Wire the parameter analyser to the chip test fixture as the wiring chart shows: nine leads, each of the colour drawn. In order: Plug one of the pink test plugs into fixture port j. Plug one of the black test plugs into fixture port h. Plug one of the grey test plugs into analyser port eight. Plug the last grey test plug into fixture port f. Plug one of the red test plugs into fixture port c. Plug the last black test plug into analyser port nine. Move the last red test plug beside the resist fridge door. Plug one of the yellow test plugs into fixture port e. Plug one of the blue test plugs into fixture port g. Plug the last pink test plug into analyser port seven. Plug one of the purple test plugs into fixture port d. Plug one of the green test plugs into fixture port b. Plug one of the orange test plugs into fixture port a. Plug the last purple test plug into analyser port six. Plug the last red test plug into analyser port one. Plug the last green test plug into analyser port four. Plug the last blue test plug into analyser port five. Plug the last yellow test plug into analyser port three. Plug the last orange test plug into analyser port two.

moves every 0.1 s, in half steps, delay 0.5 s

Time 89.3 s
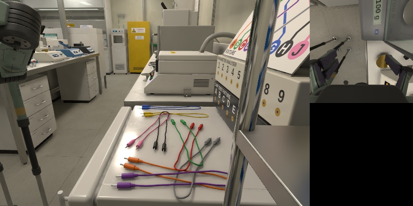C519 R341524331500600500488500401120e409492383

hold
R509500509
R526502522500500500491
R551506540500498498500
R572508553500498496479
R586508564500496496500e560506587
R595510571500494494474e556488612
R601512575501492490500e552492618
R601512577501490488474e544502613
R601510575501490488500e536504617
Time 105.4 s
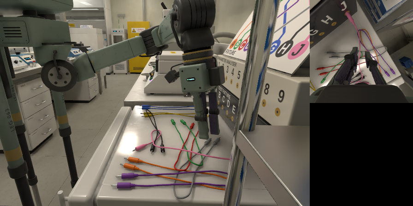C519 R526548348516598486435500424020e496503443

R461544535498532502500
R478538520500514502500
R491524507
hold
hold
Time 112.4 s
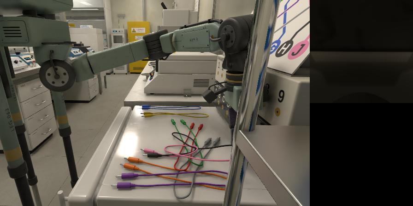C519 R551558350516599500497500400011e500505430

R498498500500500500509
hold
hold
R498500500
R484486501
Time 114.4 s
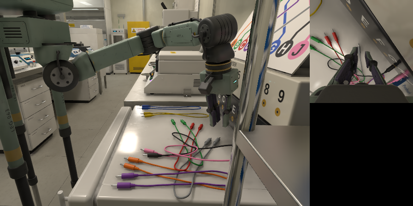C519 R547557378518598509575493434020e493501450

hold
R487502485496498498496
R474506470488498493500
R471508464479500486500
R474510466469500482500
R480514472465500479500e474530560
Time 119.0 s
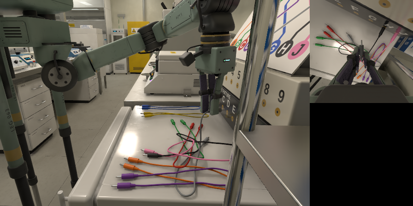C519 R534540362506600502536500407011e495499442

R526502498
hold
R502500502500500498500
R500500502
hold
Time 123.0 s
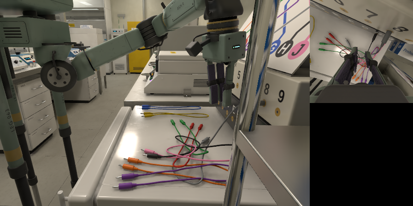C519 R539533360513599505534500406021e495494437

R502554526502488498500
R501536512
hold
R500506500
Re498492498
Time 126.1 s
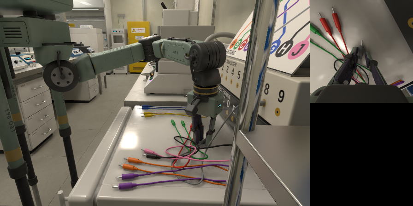C519 R535571375507599508575500434021e494509453

hold
hold
hold
R500480500500502500500
R498458502500508500500
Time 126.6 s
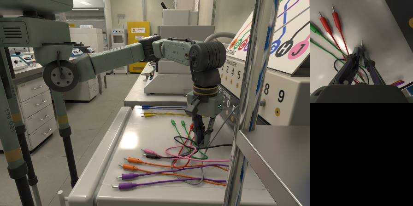C519 R535571375507599508576500435011e494509453

R496444502500526500500
R496442504500548500500e489478509
R500450504500564500500e489484513
R504460506500572500500e491496515
R512476505500574500500e495508514
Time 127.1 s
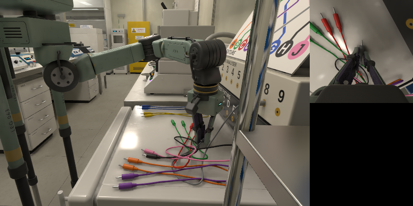C519 R535570375507599508575500434011e494509453

R522486504502572500500e502516506
R540500503502558500500e508518495
R554510502500540500500e511514487
R556516502500520500500e511514485
R540512499
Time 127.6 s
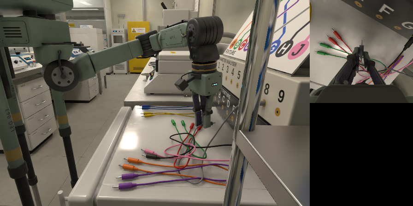C519 R534556376510599504541500409011e491505456

R522508500
R508502501500500498500
hold
hold
hold
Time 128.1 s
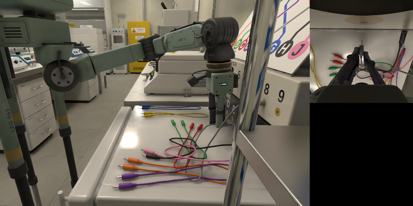C519 R546557377510599500497500400011e493509454

hold
R504500498
R510500499
R514500499
R514500499500500498500
R514500499499500492500
R514500499499500486500
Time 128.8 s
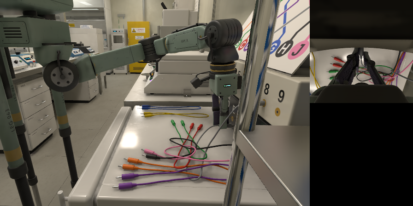C519 R548557377511599500497500400011e494510453

R516500499499502484500
R516498499499502486500
R516498497
R518498497
R518498497
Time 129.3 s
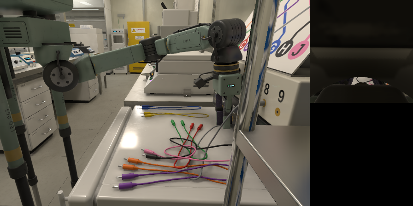C519 R550557377511599500497500400011e494510452

R510498499498500496500
R502498498498500498500
R496498500
R496498500500500500500
hold
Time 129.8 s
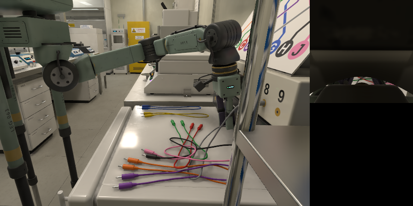C519 R552558377519598500497501400011e494510453

hold
R496498500500500500510
R496498500500500500509
hold
hold
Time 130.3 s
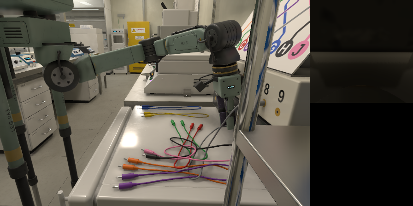C519 R553558377520598499497500400011e494511454

R498498500
R482484501e494484506
R464470503500496500500e487478515
R449458514500478500500e478468524
R444458528500458498500e474464526
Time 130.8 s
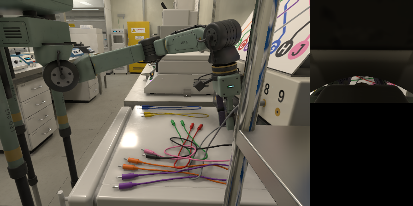C519 R552558377519598500497500400020e494510453

R449466538500438498500e472462526
R461482543500426498500e477466518
R468496550502420498500e479472517
R474506556502418498500e479478518
R478516561502420500500e478484520
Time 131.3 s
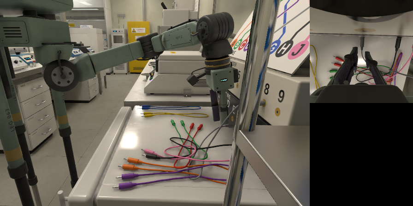C519 R546552378520598501503500400020e491506456

R481524563502422500500e480490523
R484538561502430500500e482500523
R488546555502442500500
R493546538502466500500
R497538520
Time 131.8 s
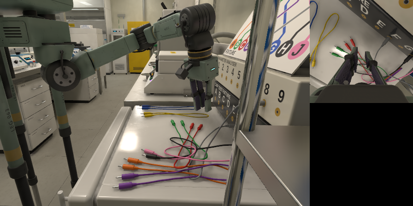C519 R535548390518597514562500422020e485498462

R497522508500498500500
hold
hold
hold
R500512496492502503496
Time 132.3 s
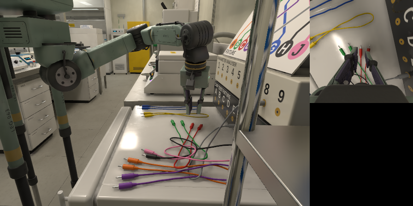C519 R532558404508597522594500466020e480499468

R500524494484504505500
R500532496481506507500
R500532498486506505500
R500530500492502503500e497520512
R500528500e500512506
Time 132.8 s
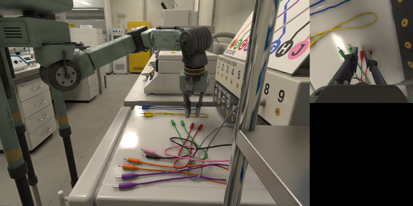C519 R531561405508597522594500467020e480500469

R500518500e500506502
R500512498
R497506492
R493502483
R491502479
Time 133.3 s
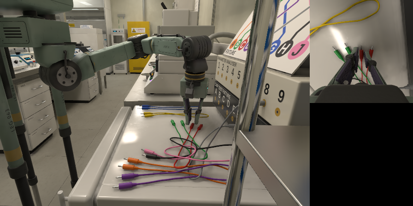C519 R531568404504599510593500464016e479508473

R493502483
R495502488
R497502490
hold
hold
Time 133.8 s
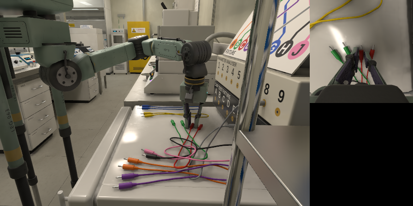C519 R531571403504599510593500464016e480509473

hold
R500502500500500500484
hold
hold
hold
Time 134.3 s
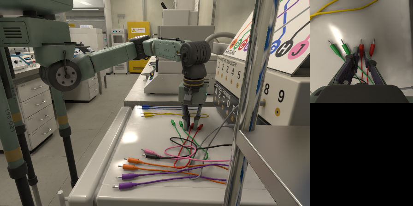C519 R530571400504599510593500464016e482509471

hold
hold
hold
hold
R507496521500502500500
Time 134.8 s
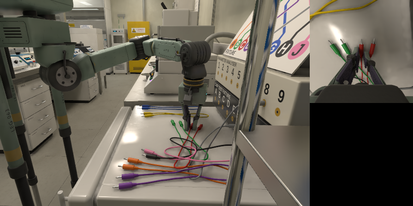C519 R530571399504599510593500464012e482509471

R511488543500506500500
R512476555498526500500e468490532
R512466555500548500500e463492535
R511462547502566500500e468498532
R510466535502574500500e474506526
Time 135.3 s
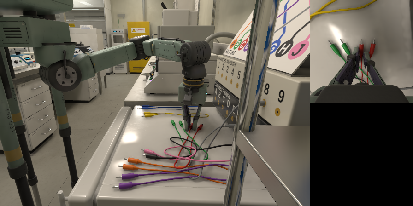C519 R530571399504599510593500464011e482509471

R510468525500578500500e481504519
R515470519500580500500e485506515
R519474513500578500500e491506509
R525478510502576500500
R542484507502564500500
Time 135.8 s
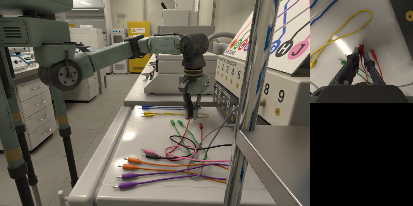C519 R532565412507599508578500437011e474509479

R554494502500548500500
R554504498500526498500
R542510499500510498500
R522508500
hold
